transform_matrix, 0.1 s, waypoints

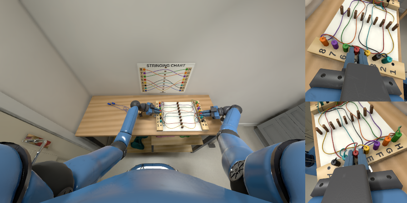R 533 -416 855, 21 78 -59, 97 -26 0, 15. L 562 -58 856, 12 -81 -58, -99 -15 0, 14. Base. Camera 103 0 1597, 61 -1 -80, -1 -100 0
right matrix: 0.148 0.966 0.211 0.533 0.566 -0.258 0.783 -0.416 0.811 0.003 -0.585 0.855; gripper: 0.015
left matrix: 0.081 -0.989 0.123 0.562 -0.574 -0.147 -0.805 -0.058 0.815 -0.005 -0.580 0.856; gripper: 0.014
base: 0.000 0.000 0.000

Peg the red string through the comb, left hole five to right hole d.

right matrix: 0.154 0.967 0.205 0.532 0.567 -0.256 0.783 -0.416 0.809 -0.004 -0.588 0.856; gripper: 0.021
left matrix: 0.084 -0.989 0.118 0.561 -0.588 -0.145 -0.796 -0.057 0.805 -0.002 -0.594 0.855; gripper: 0.018
